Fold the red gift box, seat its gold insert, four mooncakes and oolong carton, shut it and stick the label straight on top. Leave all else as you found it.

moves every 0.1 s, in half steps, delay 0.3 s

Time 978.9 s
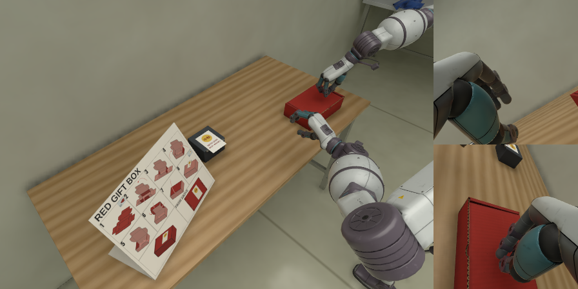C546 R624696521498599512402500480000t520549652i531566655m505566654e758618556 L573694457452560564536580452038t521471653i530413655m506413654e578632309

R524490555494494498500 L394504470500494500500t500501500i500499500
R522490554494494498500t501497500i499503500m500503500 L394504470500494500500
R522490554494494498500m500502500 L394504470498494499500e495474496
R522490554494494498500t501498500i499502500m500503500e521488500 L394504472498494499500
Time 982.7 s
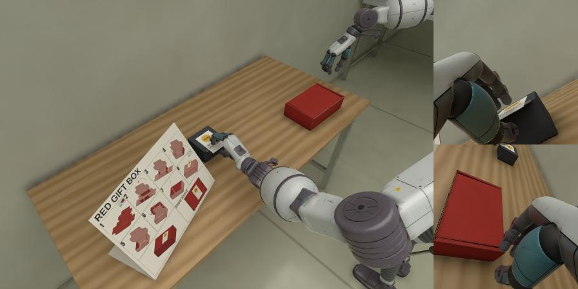C546 R639689555500600500406500466026t521535653i530581655m505581654e773613556 L498709446446562558542579455032t521468653i530416654m506415654e575634316

Lt500501500i500499500m500499500
Lt500496499i500503499m500502500
Lt499505502i500498501m500499501
Lt500502501i500501501m500503501
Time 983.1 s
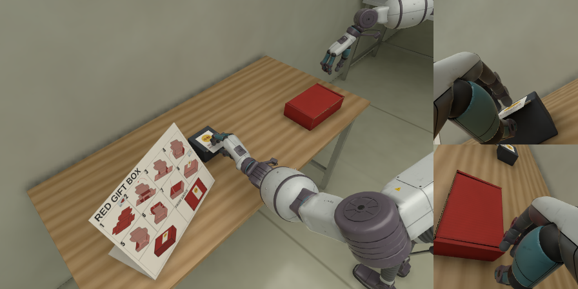C546 R639689555500600500406500466026t521535653i530581655m505581654e773613556 L498709446446562558542579455019t522460652i530421654m506418653e575634316

Lt500498500i500501500m500501500
Lt501487497i499508498m500505499
Lt500498500i500502500m500502500
Lt500503501i500498501m500499500
Lt500498500i500501500m500501500
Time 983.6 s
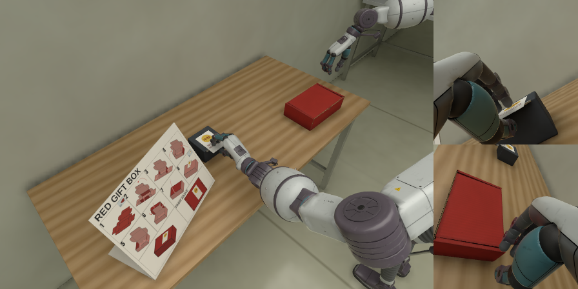C546 R639689555500600500406500466026t521535653i530581655m505581654e773613556 L498709446446562558542579455020t522461653i530422654m506420654e575634316

Lt500502500i500500501m500501500
Lt500499500i500501500m500501500
Lt500493498i500505498m500503499
Lt500499501i500503500m500502500
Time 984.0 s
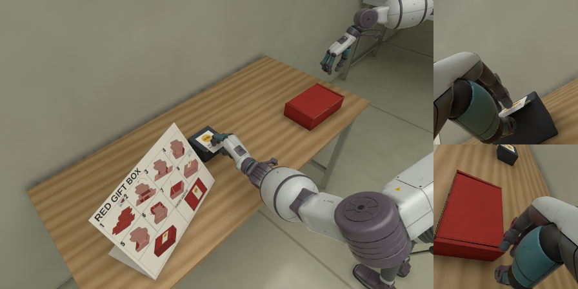C546 R639689555500600500406500466026t521535653i530581655m505581654e773613556 L498709446446562558542579455014t522457652i530424654m506421654e575634316

Lm500504501
Lt500501500i500499500m500500501
Lt501489497i500506498m500504499
Lt500499501i500502501m500503500
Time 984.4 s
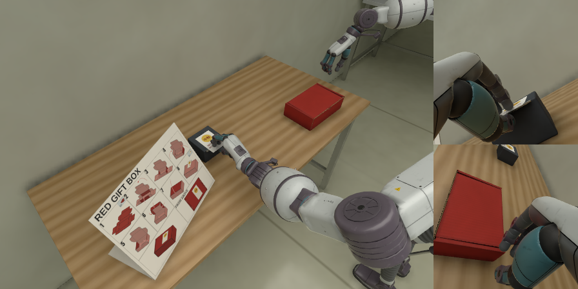C546 R639689555500600500406500466026t521535653i530581655m505581654e773613556 L498709446446562558542579455009t522455652i530427654m506424654e575634316

Lt500502501i500498501m500501500
Lt500495498i500503498m500502499
Lt502485494i500509496m500504498
Lt502480492i500514495m500508497
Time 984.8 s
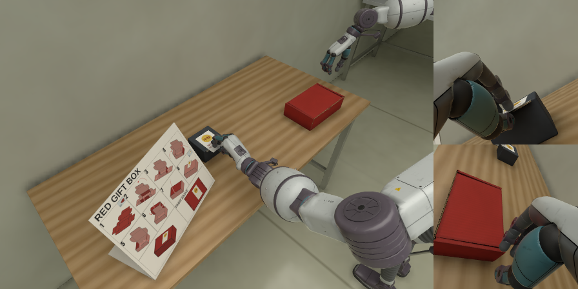C546 R639689555500600500406500466026t521535653i530581655m505581654e773613556 L498709446446562558542579455005t522453653i530428655m506427654e575634316

Lt502483494m500509497
Li499514496
Li499513495
hold
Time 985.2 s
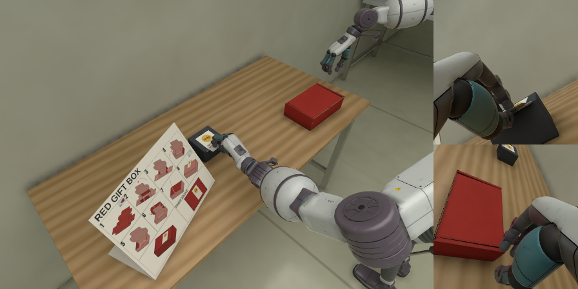C546 R639689555500600500406500466026t521535653i530581655m505581654e773613556 L497708446446561558542579455000t522448651i530430653m506429654e575634316

hold
L500498500
L500488500
L499480502
L499474502
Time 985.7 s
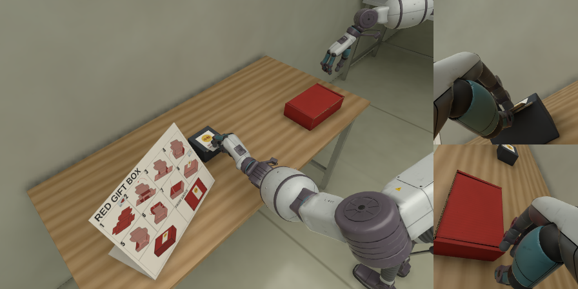C546 R639689555500600500406500466026t521535653i530581655m505581654e773613556 L498708446446561558541579456000t522448651i530430654m505429654e575634316

L498468501
L497464503
L494462507
L492460508
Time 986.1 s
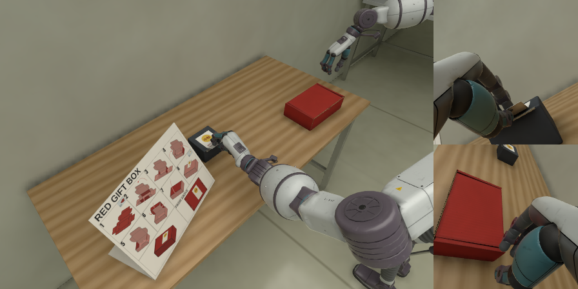C546 R639689555500600500406500466026t521535653i530581655m505581654e773613556 L497704446446562558542579455000t522446651i530431653m506431654e575631314

L492456508
L492452508
L495444505
L497434503t501487495i499513495m501507496
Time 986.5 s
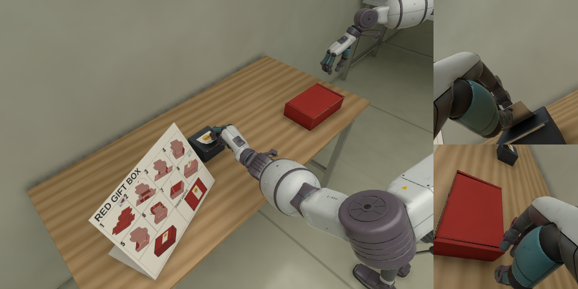C546 R639689555500600500406500466026t521535653i530581655m505581654e773613556 L496697448446562557542579455000t522446651i530431653m506431653e575629313

L503424497
L508422492
L506448493
L502480499
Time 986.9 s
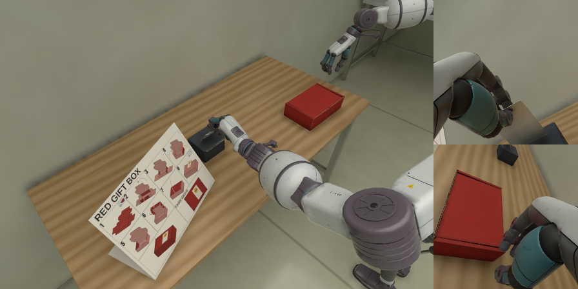C546 R639689555500600500406500466026t521535653i530581655m505581654e773613556 L495686449446562557542579455000t522446651i530431653m506431653e575624311

hold
hold
hold
hold
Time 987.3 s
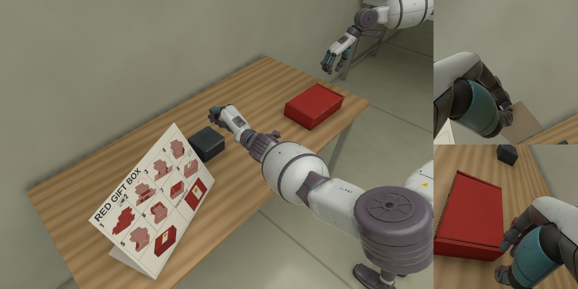C546 R639689555500600500406500466026t521535653i530581655m505581654e773613556 L496675448446562557542579455000t522447651i529431653m506431653e575617307

L541500518
L581502535e496498505
L603504548
L601500547
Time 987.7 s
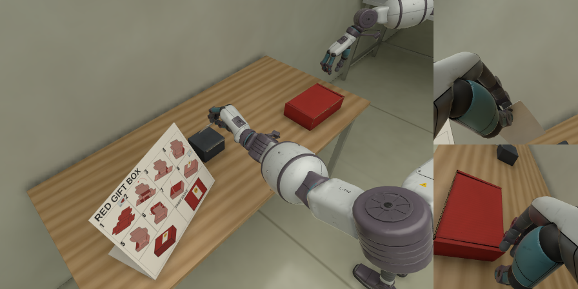C546 R639689555500600500406500466026t521535653i530581655m505581654e773613556 L496675448446562557542579455000t522447651i529431653m506431653e575617307

L601504547500502500500
L600502545
L599502547500502500500
L599502547
